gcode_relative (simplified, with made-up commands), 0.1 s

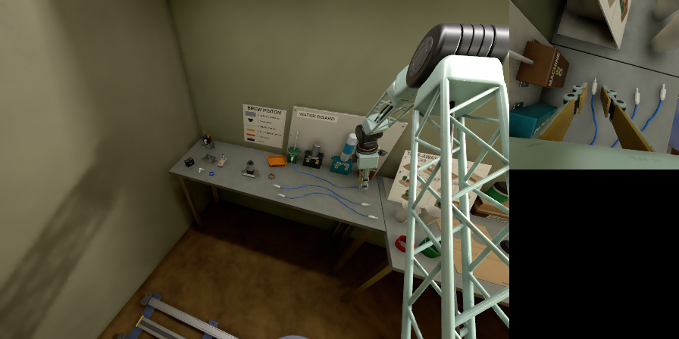R 927 -109 802, 3 -28 -96, -99 -11 0, 35. Base. Camera 58 237 1588, 68 23 -69, 32 -95 0

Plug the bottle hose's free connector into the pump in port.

G91 G1 X0.3 Y0.2 Z-3.5
